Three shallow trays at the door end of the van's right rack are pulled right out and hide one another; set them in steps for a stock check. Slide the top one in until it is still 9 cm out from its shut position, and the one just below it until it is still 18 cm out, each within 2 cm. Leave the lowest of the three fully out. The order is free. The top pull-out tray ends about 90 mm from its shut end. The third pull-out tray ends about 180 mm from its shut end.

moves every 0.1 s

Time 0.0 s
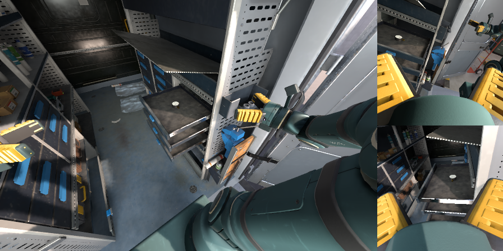C546 R545566341429507570570498571087e535512255 L402562302580507560560481422087e411521214

L500500500500500500460
L502504504500500502460
L504511509499500504460
L508521518498500507500
L511530525498500511460
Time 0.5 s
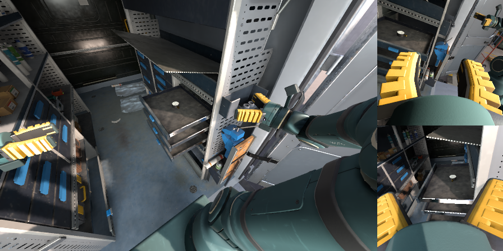C546 R545566341429507570570498571087e535512255 L404568308579514560561485422049e409522217

L514537531497500514460
L515540533497500515460
L516541535497500516460
L517541536496500517472
L518541536496500517500
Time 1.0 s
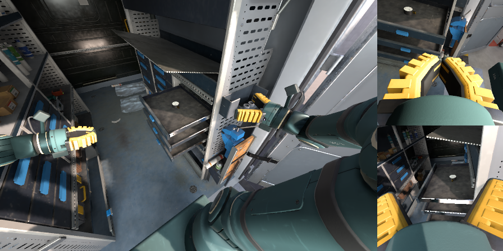C546 R545566341429507570570498571087e535512255 L412589325572539557563497422000e404526229

L518541536497499516500
L518541536497499516500
L519540536497499516500
L520539537496500517500
L521538537496500517500
